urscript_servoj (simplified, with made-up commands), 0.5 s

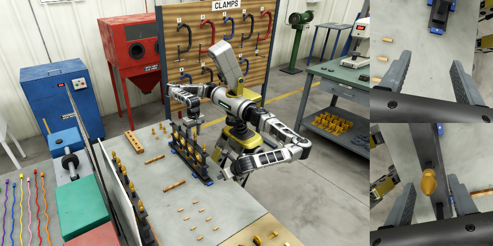R joints 104 6 -83 92 -75 98 -1, 370 50 258, 0 0 -100, 100 -2 0, 45. L joints 93 82 -88 94 -52 87 -79, 394 347 206, -1 -62 -79, -100 2 0, 55. Torso joints 391. Base. Camera 955 956 1019, -43 -73 -53, -85 53 -4
right: servoj([1.8212, 0.1060, -1.4448, 1.5987, -1.3135, 1.7080, -0.0240])
right: rq_move(151)
left: servoj([1.6202, 1.4312, -1.5438, 1.6373, -0.9089, 1.5162, -1.3751])
left: rq_move(128)
set_torso([0.391])
set_base([0.000, 0.000, 0.0000])

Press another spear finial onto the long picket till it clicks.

right: servoj([1.8131, 0.4656, -1.3933, 1.8674, -1.2712, 1.7716, -0.0993])
set_base([0.000, 0.000, 0.0001])
